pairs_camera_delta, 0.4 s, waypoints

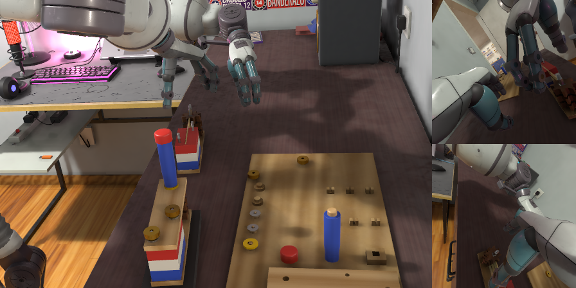R -69 -131 1350, 11 88 45, 74 -37 55, 119, tips 21 -14 152, 33 130 154, 9 130 155. L 82 -120 1377, 17 98 4, -13 -2 99, 60, tips 21 -18 153, 30 -98 154, 6 -99 154. Base. Camera 634, -10 -88 -46

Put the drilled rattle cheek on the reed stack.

R: position x=+7 y=-27 z=-42 rotation rx=+0.5 ry=+5.0 rz=+2.7 grip=-18 thumb thumb_x=+0 thumb_y=+16 thumb_z=+2 index index_x=+0 index_y=-11 index_z=+1 middle middle_x=+0 middle_y=-10 middle_z=+0 | L: grip=-1 thumb thumb_x=+0 thumb_y=+0 thumb_z=+0 index index_x=+0 index_y=+0 index_z=+0 middle middle_x=+0 middle_y=+1 middle_z=+0 | base forward=+0 left=+0 turn_left=+0.0
